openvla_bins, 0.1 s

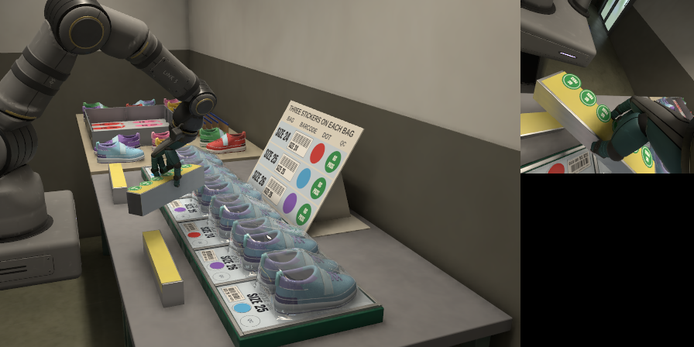R -210 19 1193, 10 97 24, -85 -4 52, 20, tips 12 18 104, 13 64 105, 5 38 52. Base. Camera 505, 1 -95 -30

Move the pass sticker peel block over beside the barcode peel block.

119 128 137 128 108 121 17 128 128 128 128 128 128 128 128 128 128 128 128
